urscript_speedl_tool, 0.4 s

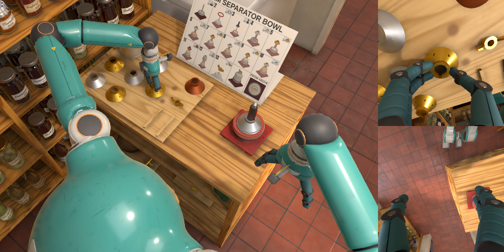R 236 739 296, 0 100 0, -64 0 77, 126, tips 0 -75 146, 12 74 147, -12 74 147. L -132 963 781, -1 100 0, 41 0 -91, 30, tips 0 24 145, 12 -23 147, -12 -22 146. Base. Camera 1814, 0 85 52, 100 0 0

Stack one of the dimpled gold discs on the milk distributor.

speedl(in_tool([0.000, 0.000, 0.000, 0.00, 0.00, 0.00]), a=5) # right
rq_move(0) # right
set_thumb([0.000, 0.000, 0.000]) # right
set_index([0.000, 0.000, 0.000]) # right
set_middle([0.000, 0.000, 0.000]) # right
speedl(in_tool([0.030, 0.041, -0.201, -0.02, 0.01, -0.57]), a=5) # left
rq_move(226) # left
set_thumb([0.000, -0.010, -0.001]) # left
set_index([0.000, 0.008, -0.001]) # left
set_middle([0.000, 0.006, 0.000]) # left
set_base([0.000, 0.000, 0.000])
